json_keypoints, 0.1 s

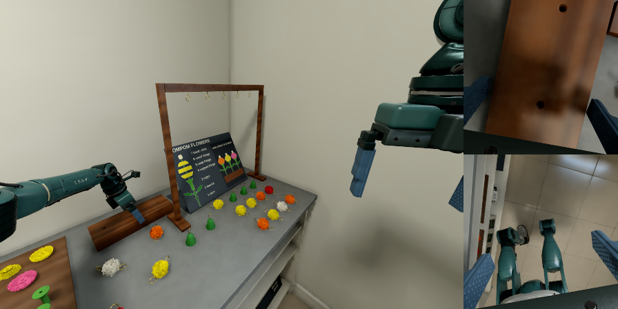R 388 -151 374, 0 0 -100, 0 -100 0, 110. L 550 557 48, 26 -12 -96, -43 -90 0, 110. Base. Head 16 21. Camera 118 26 513, 90 26 -36, 28 -96 0
{"right": {"points": [388.1, -151.1, 494.2, 388.1, -86.2, 374.2, 388.1, -216.2, 374.3]}, "left": {"points": [518.4, 571.7, 162.8, 521.8, 498.4, 47.7, 577.4, 615.9, 47.9]}, "base": [0.0, 0.0, 0.000], "head": [0.286, 0.367]}

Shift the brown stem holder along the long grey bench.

{"right": {"points": [388.2, -151.2, 494.2, 388.1, -86.2, 374.2, 388.1, -216.2, 374.3]}, "left": {"points": [518.4, 571.8, 139.9, 522.0, 498.5, 24.8, 577.6, 616.1, 25.2]}, "base": [-0.2, 0.1, 0.000]}
